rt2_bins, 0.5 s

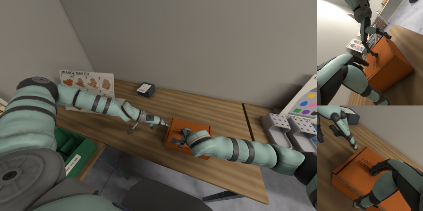R 378 19 916, -8 26 -96, 100 4 -7, 71, tips 13 -2 104, 18 81 105, 4 81 106. L 411 143 927, 24 -29 -93, -23 91 -34, 60, tips 12 10 103, 13 -89 104, 5 -36 63. Base. Camera 107 29 1427, 65 25 -71, 33 -94 -2

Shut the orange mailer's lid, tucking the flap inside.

0 134 125 150 126 125 147 121 127 142 128 128 116 128 131 118 126 126 136 134 157 121 149 138 128 114 129 128 143 130 128 128 128 128 128 128
